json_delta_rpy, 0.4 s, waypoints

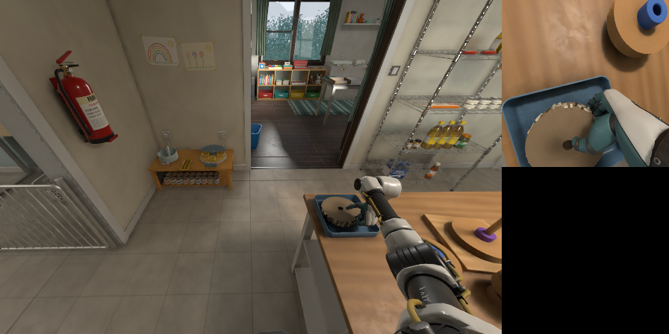R 414 -642 49, 62 22 -75, -70 -26 -66, 40, tips 15 11 125, 16 88 125, 7 44 74, -10 39 65, -21 39 59. Base. Head -20 36. Camera 81 -37 706, 75 -28 -60, -34 -94 0

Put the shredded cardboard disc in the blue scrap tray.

{"arm": {"position": {"x": -8.4, "y": -2.7, "z": -5.3}, "rotation": {"roll": -3.4, "pitch": 8.8, "yaw": -0.7}, "grip": 0.45, "thumb": {"thumb_x": -0.2, "thumb_y": -2.2, "thumb_z": 0.0}, "index": {"index_x": -0.9, "index_y": 1.0, "index_z": 0.0}, "middle": {"middle_x": 0.0, "middle_y": 0.0, "middle_z": 0.1}, "ring": {"ring_x": 0.0, "ring_y": 0.7, "ring_z": 0.2}, "little": {"little_x": 0.2, "little_y": 0.1, "little_z": 0.4}}}
